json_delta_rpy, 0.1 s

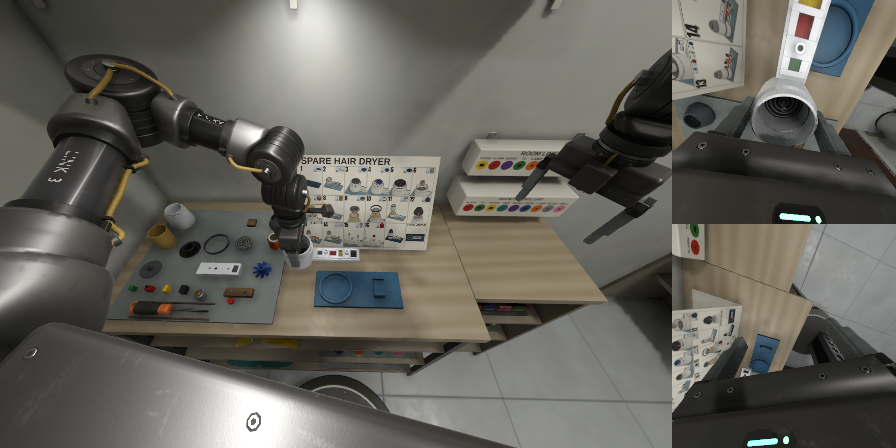R 485 -310 340, 0 0 -100, -73 -69 0, 110. L 446 191 129, 0 0 -100, -99 -17 0, 80. Base. Camera 126 17 639, 64 14 -76, 21 -98 0

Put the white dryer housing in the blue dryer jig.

{"left": {"position": {"x": -7.2, "y": -22.1, "z": -3.6}, "grip": 0.65}}
